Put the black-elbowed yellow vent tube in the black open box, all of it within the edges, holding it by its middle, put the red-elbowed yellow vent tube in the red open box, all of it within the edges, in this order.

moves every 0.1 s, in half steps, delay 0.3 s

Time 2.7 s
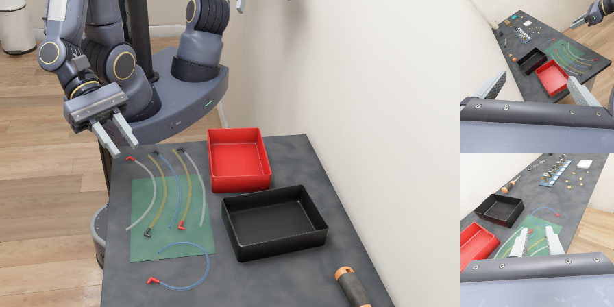C538 R462628408555552435421507439030e431537495 L524583489487547412415541534110e499546611

R531540540524528513500 L498498500
R529544540524526514500
R528552538527526516500
R526556537527522516500
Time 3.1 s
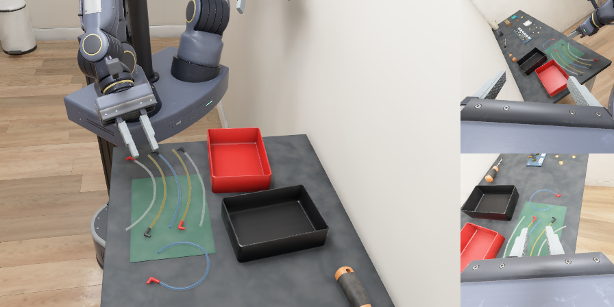C538 R468635415539565435411509456030e435538505 L524583489487547412415541534110e499546611

R522556531525520516500
R517556527522516515500
R511552518517510512500
R503544512512506507500
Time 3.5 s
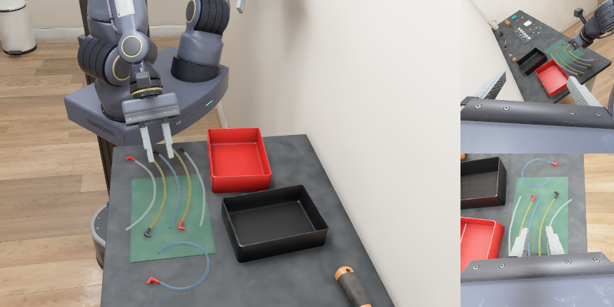C538 R473648423517581444403503475030e442539501 L524583489487547412415541534110e499546611

R500530506507504504500
R499514504
hold
hold
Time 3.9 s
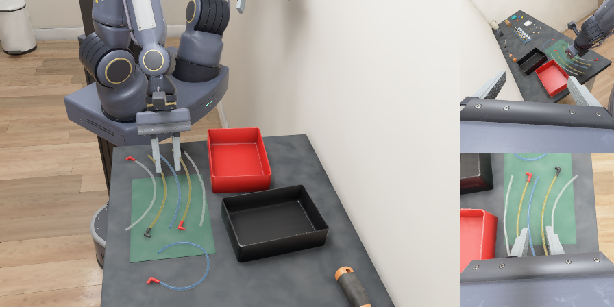C538 R474656425510586449402500480030e451540495 L524583489487547412415541534110e499546611

hold
hold
hold
R498496499
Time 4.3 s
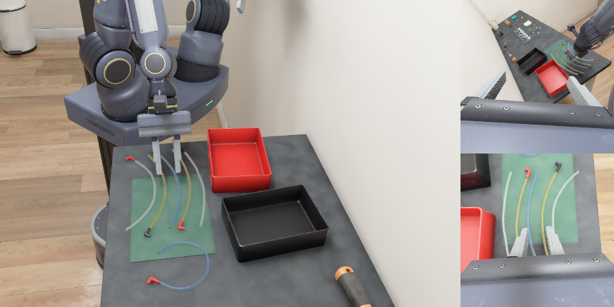C538 R474656425510586450402500480030e452540494 L524583489487547412415541534110e499546611

hold
hold
hold
R498500500500500500484
R498502499
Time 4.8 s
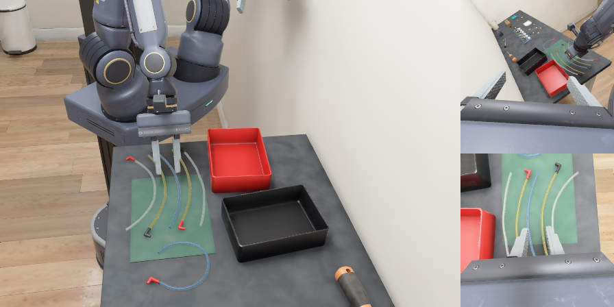C538 R474656425510586450402500479030e451540494 L524583489487547412415541534110e499546611

R495506495
R494506493
R494508493
R494506493
R494506493
R495506495
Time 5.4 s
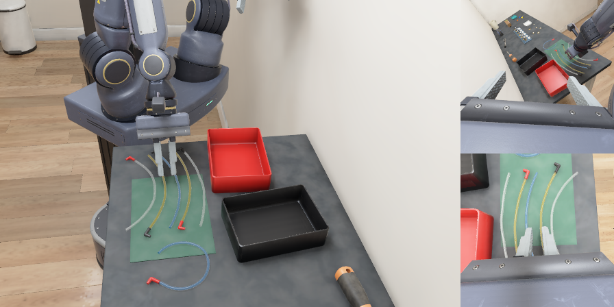C538 R474657424510586450402500479014e453540493 L524583489487547412415541534110e499546611

R495508495
R497508497
R497510497
R498510499
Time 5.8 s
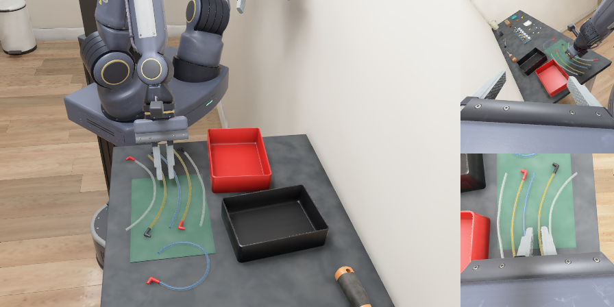C538 R473659423510586450402500479014e457541492 L524583489487547412415541534110e499546611

R498510500
R499510502
R498510500
R498510500
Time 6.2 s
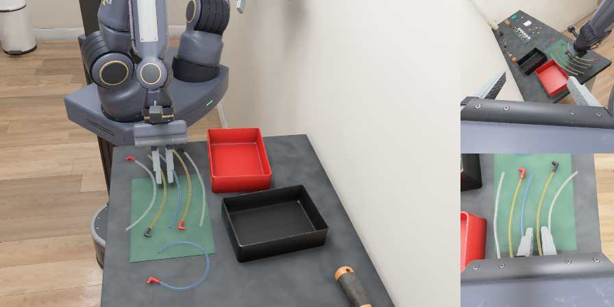C538 R473661422510586450402500479014e461543491 L524583489487547412415541534110e499546611

R498510500
R498500500
hold
hold
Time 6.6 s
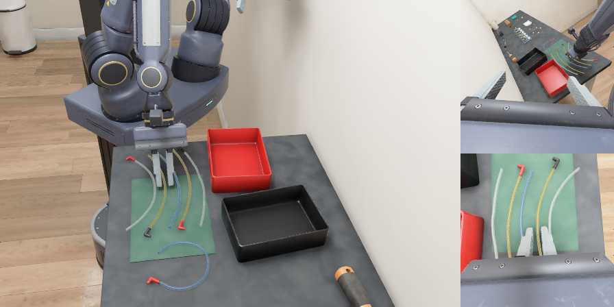C538 R472662422510586449402500480014e465545491 L524583489487547412415541534110e499546611

hold
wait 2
R498500500500500500486
hold
hold
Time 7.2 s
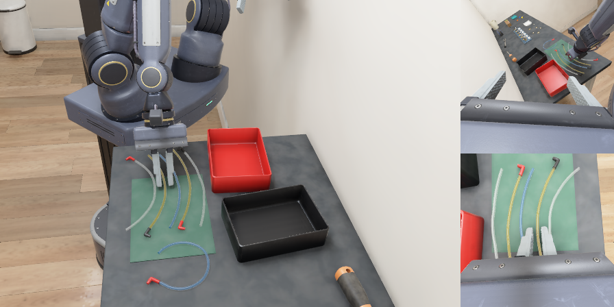C538 R472662422510586450402500479014e464544491 L524583489487547412415541534110e499546611

hold
hold
hold
R496496499
R487476497
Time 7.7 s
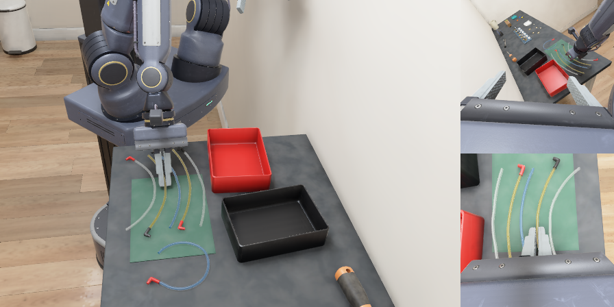C538 R473662422511586450402500479003e464544491 L524583489487547412415541534110e499546611

R478456495
R472448497
R470450495
R472452495498500500500
R474452494e407496515
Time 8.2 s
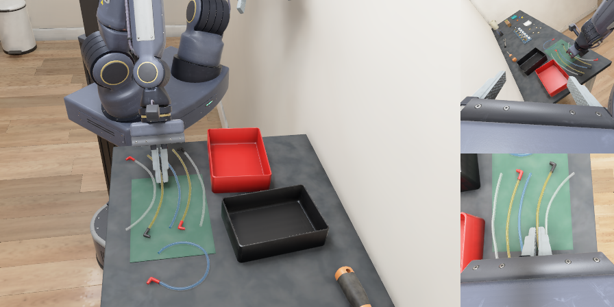C538 R469655422511586450402500479003e447539490 L524583489487547412415541534110e499546611

R481448497498498500500e418500525
R489442499499496502500e428504533
R496438499499496502500e443508537
R501432498499496502500
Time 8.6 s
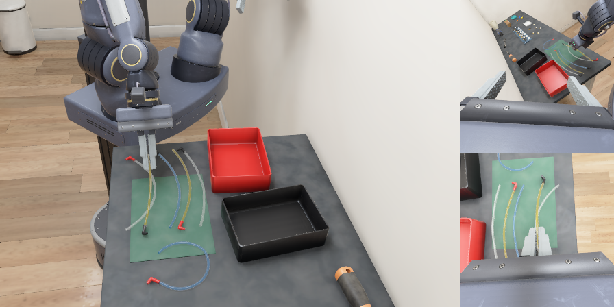C538 R464647421511586450402500479003e426537493 L524583489487547412415541534110e499546611

R514416490498494500500e446512522
R527410483499490502500e451510500
R539430476497480505500
R546458472494470508500
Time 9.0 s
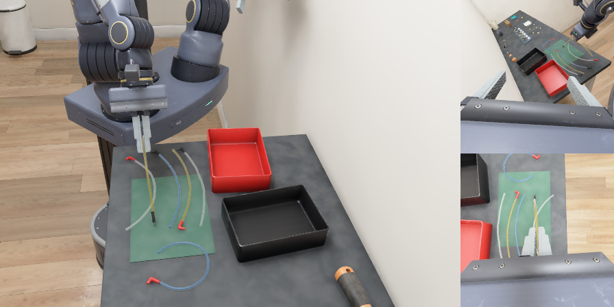C538 R464634420511585449403498476003e414539500 L524583489487547412415541534110e499546611

R552480470492464510500
R556492469492462510500
R558498469492462510500
R556500469492464510500
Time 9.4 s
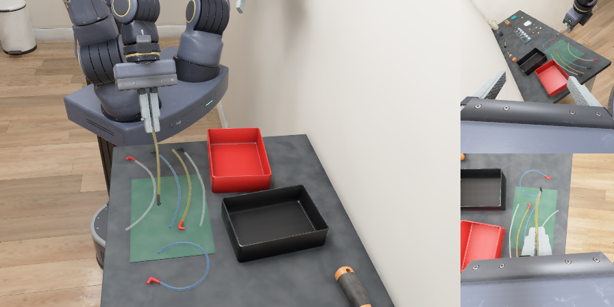C538 R472621415516585449408494460003e411540492 L524583489487547412415541534110e499546611

R555500472492464510500
R555502472492464508500
R555502472492462508500
R556502469492462510500
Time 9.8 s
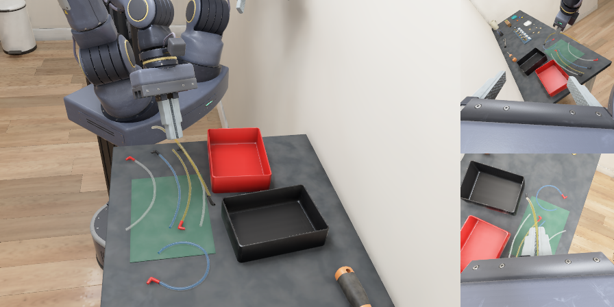C538 R485621408523584451425483436003e412541477 L524583489487547412415541534110e499546611

R556500469492462510500
R557500471492462510500
R555500472492462510500
R553502472492464510500
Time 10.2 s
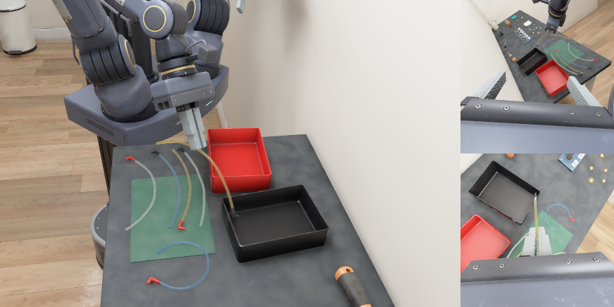C538 R497621401530583453446475420003e415544463 L524583489487547412415541534110e499546611

R555502472492464508500e518532433
R553500472492464508500
R545500474492468508500
R538500480494472508500
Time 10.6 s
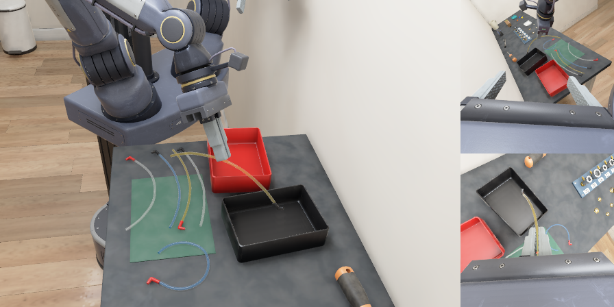C538 R509622395536583458471467410003e419549450 L524583489487547412415541534110e499546611

R530500486495480505500
R520498491497486503500
R510498498498492500500
hold
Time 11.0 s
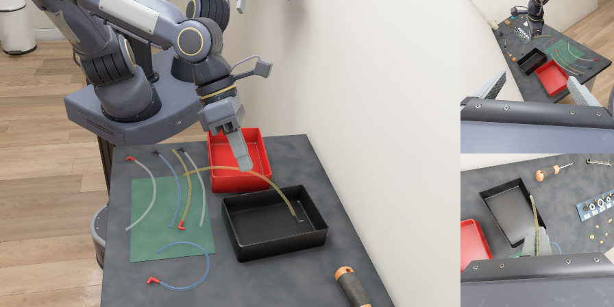C538 R517623390539584462491462408003e423555440 L524583488487547412415541534110e499546611

hold
hold
hold
hold
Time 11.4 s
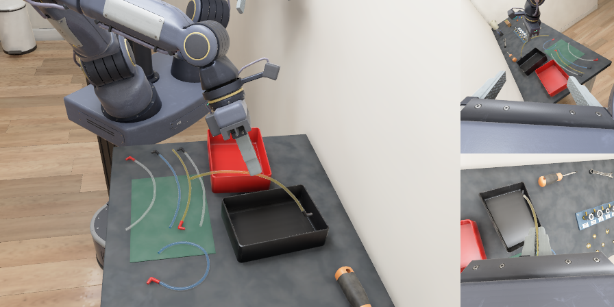C538 R518622390540584463495462408003e423556439 L524583489487547412415541534110e499546611

hold
R501498504
hold
R499498502
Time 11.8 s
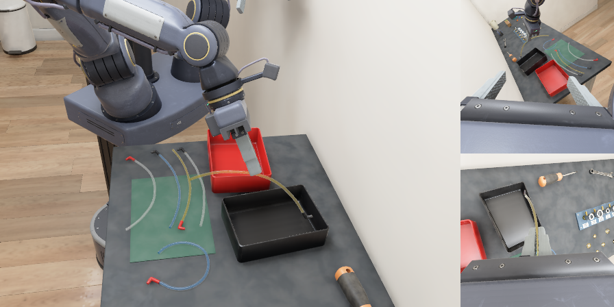C538 R518623390540584463495462408003e423556439 L524583489487547412415541534110e499546611

hold
hold
R500500502
R500516502
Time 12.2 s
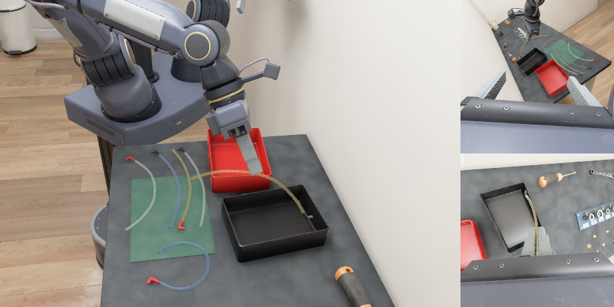C538 R518622390540584463495462408003e423556439 L524583489487547412415541534110e499546611

R501538504
R503562505
R509572504498498500500
R531564500498496499500
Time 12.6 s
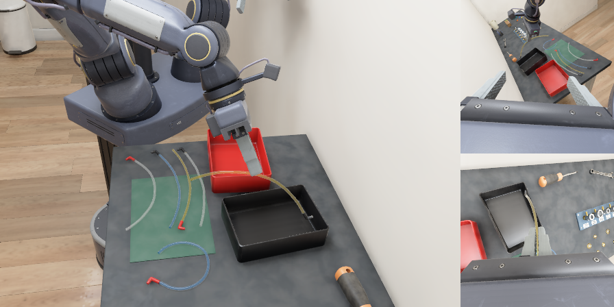C538 R519625390540584463495462408003e424557438 L524583489487547412415541534110e499546611

R557544496497494497500
R575518494495492497500
R579504493495490497500
R571502494494486493500
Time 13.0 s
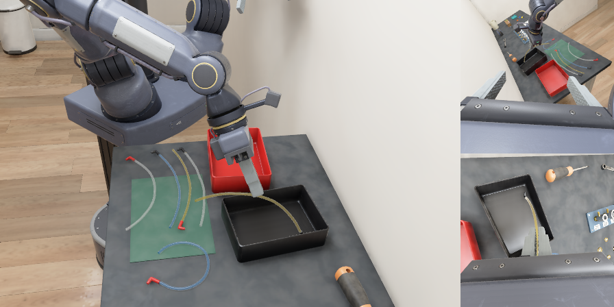C538 R523638390541583463496461408003e431562432 L524583489487547412415541534110e499546611

R555508498496482491500
R530514505497476486500
R509518510496470484500
R495520512496468483500
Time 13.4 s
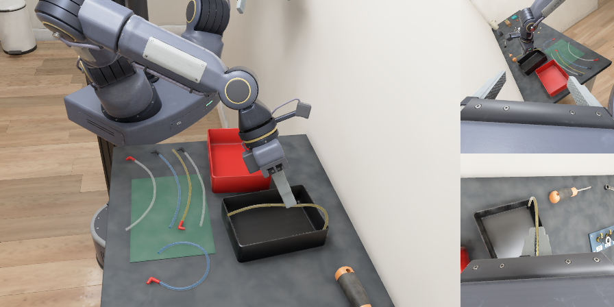C538 R539641388547581464503458409003e439569426 L524583489487547412415541534110e499546611

R493520514498468484500
R492522517510472491500
R491524521521476501500
R489524523526478506500
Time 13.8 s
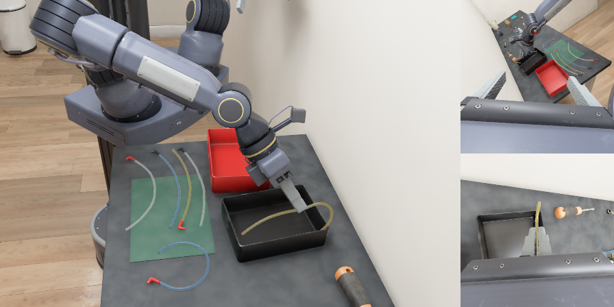C538 R541645390563573475519454413003e432574421 L524583489487547412415541534110e499546611

R490524525529476507500
R487524524529476507500
R488522526529478507500
R486522526527478508500
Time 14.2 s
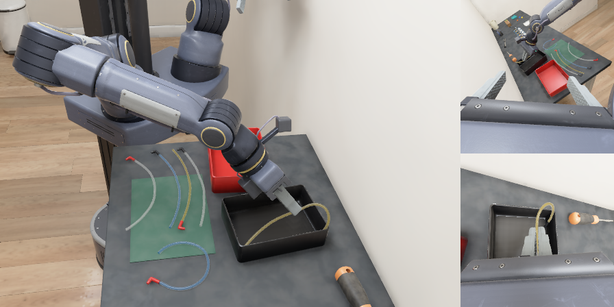C538 R539650395564577498534470411003e427589414 L524583489487547412415541534110e499546611

R482522525525482508500
R476520518521496509500
R471520516515510511500
R472514511509512510500
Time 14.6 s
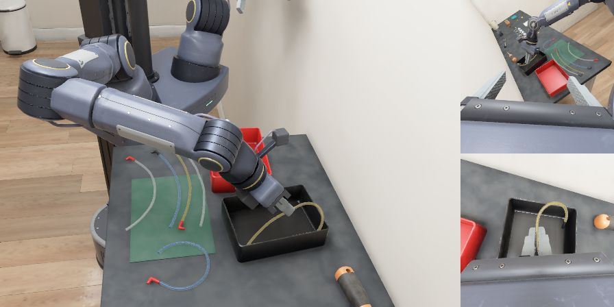C538 R536655399558578523549489413003e428600410 L524583488487547412415541534110e499546611

R477510508504510507500
R488504503503506505500
hold
R499498502500500500500
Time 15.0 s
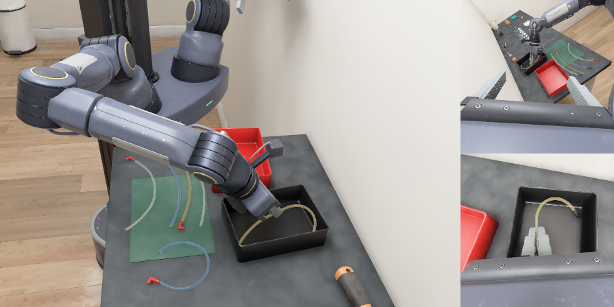C538 R531659402555580526543499410003e425599410 L524583489487547412415541534110e499546611

hold
hold
hold
R500498502500500500514
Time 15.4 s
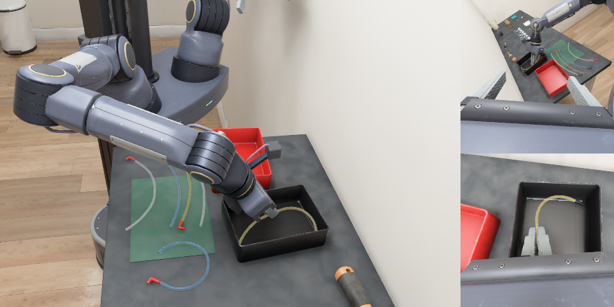C538 R530659402554580526542500409003e425599410 L524583488487547412415541534110e499546611

hold
hold
hold
hold
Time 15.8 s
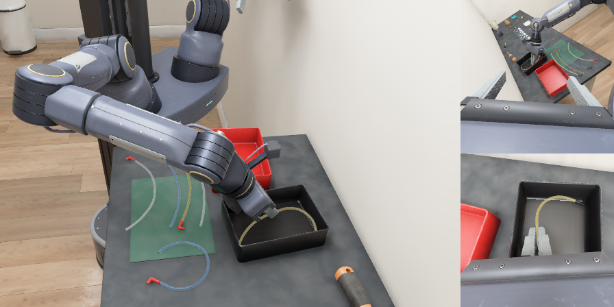C538 R530659402554580526542500409003e425599410 L524583488487547412415541534110e499546611

hold
R498494500
R494474500
R489448499
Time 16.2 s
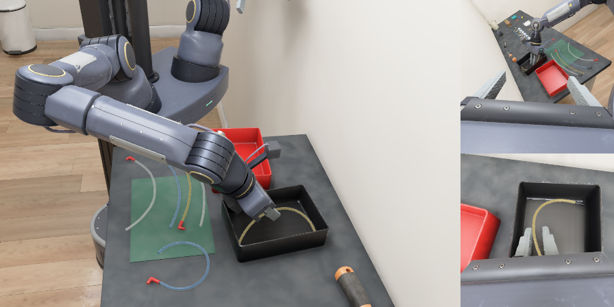C538 R530659402554580526542500409017e425599410 L524583488487547412415541534110e499546611

R483420498
R475406500500502500500
R470424505500512502500
R469452514500524502500
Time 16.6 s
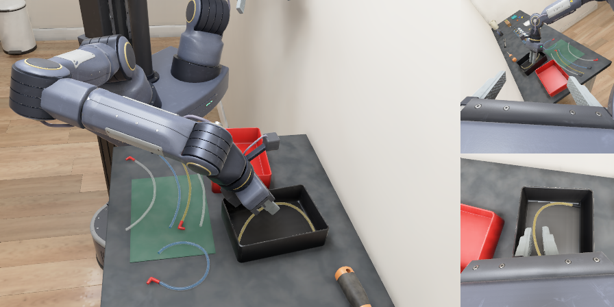C538 R528650401555580526542500409017e423594412 L524583488487547412415541534110e499546611

R472478519500532502500
R474490519500536502500
R474498519503538503500
R472500519503538503500
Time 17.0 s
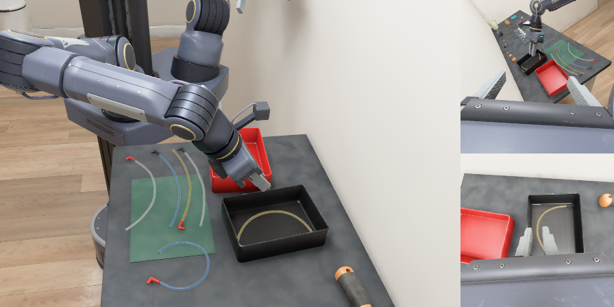C538 R522639403557581516526501403017e415583418 L524583489487547412415541534110e499546611

R472500519503538503500
R472500519500538502500
R472502519500538502500
R472502519501538504500
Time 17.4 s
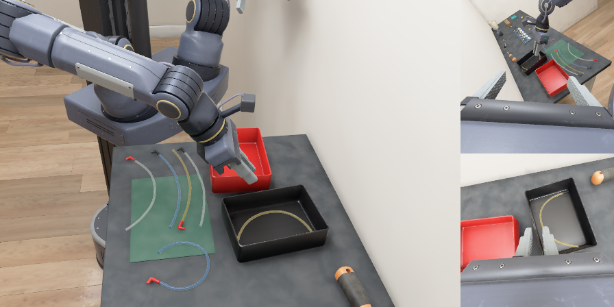C538 R516639407558582501498503400017e411571427 L524583488487547413415541534110e499546611

R472500519501538504500
R472500521501538504500
R470500522501538504500
R470500520501538504500
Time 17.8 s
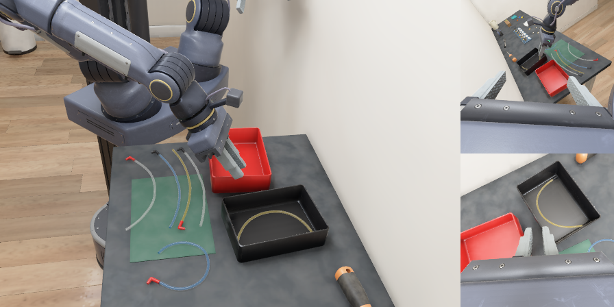C538 R512639410555583488474503403017e411559439 L524583488487547413415541534110e499546611

R470500520501538504500
R470500520502538501500
R470502520502538501500
R468502520501540504500
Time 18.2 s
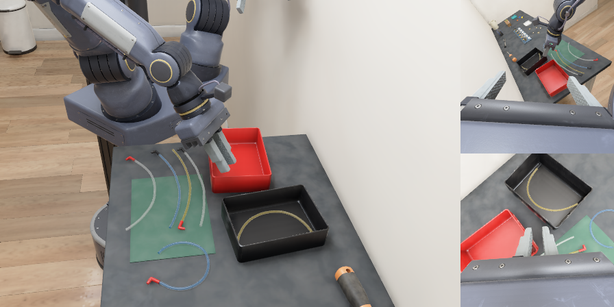C538 R506640414548584474449503414017e415549451 L524583489487547412415541534110e499546611

R468502520501538504500
R468502520501538504500
R470506520503538503500
R469512522503540503500
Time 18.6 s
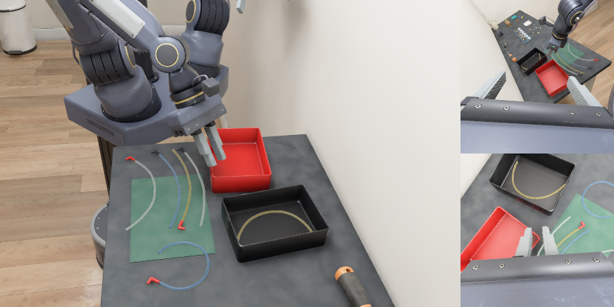C538 R499640419536585463426503433017e416545458 L524583489487547412415541534110e499546611

R463526526500540502500
R460540529500538502500
R462554528500534502500
R467560525500530502500
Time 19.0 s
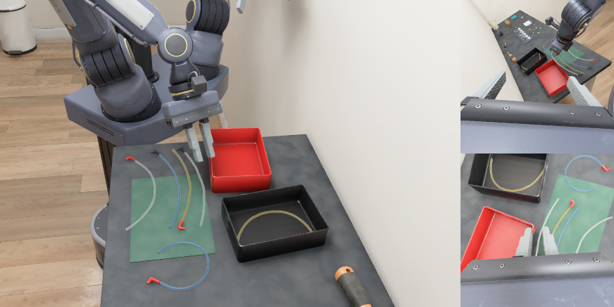C538 R492644423523586455410501456017e417545459 L524583489487547412415541534110e499546611

R476554518502522501500
R483540515502516501500
R490520509
R497506505
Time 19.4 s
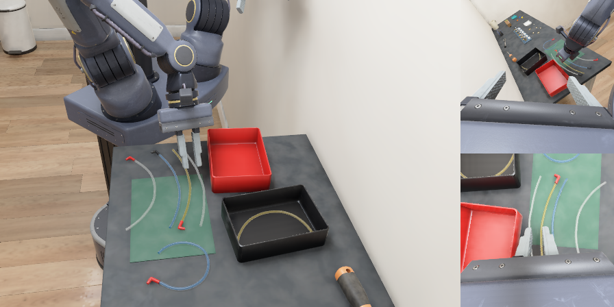C538 R486656428513587453403501474017e423548450 L524583489487547412415541534110e499546611

R498500500500502500500
hold
hold
R499500502500500500497
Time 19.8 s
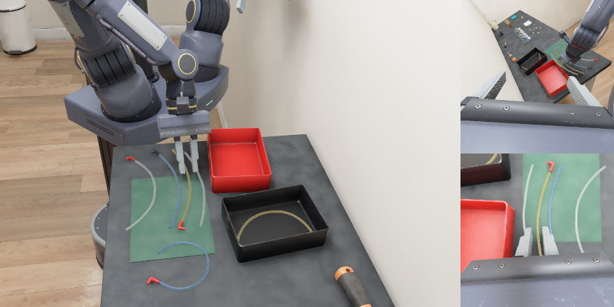C538 R485657428512587452403500477017e425550447 L524583489487547412415541534110e499546611

R499504502500500500497
R499508502
R497510503
R497510503
R497508503
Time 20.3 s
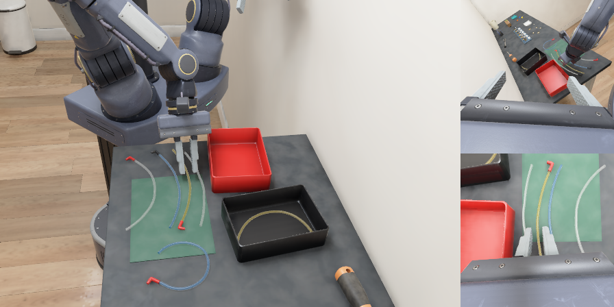C538 R485658428511587453403500477017e426550447 L524583489487547412415541534110e499546611

R499508502
R499510502
R498510500
R498510500
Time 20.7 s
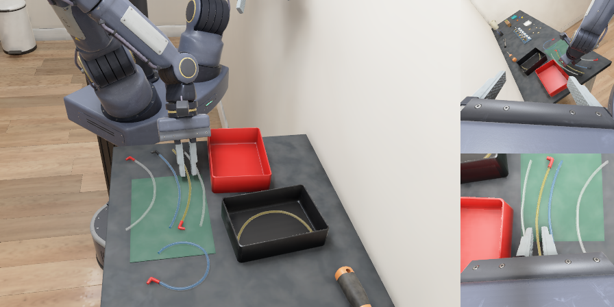C538 R485660429511587452403500477014e427551445 L524583489487547412415541534110e499546611

R499510502
R500510502
R499498502
hold
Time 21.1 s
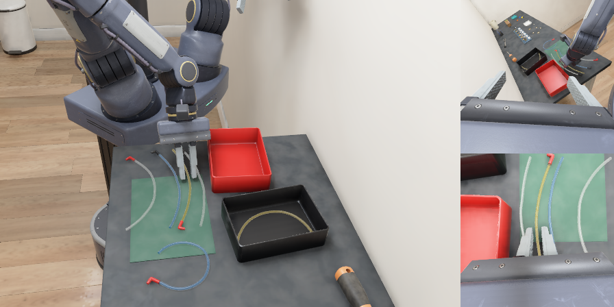C538 R485662429511587452403500477014e428553443 L524583489487547412415541534110e499546611

hold
R500500500
hold
hold
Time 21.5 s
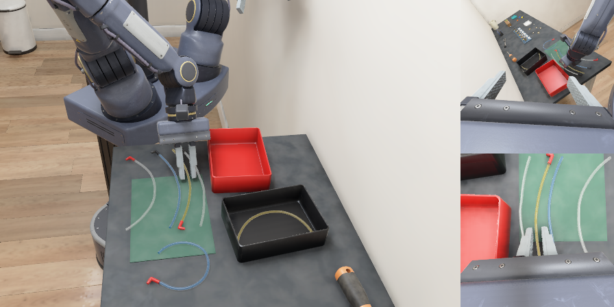C538 R485662429511587452403500477014e428552443 L524583489487547412415541534110e499546611

R500498502500498500485
hold
hold
R498500500
hold
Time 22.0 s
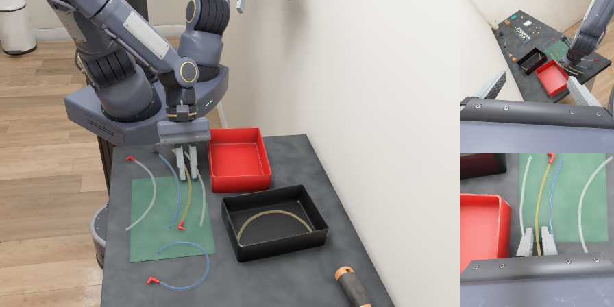C538 R485662429512587453403500476014e428552443 L524583489487547412415541534110e499546611

hold
R494488500
R485466498
R474440496
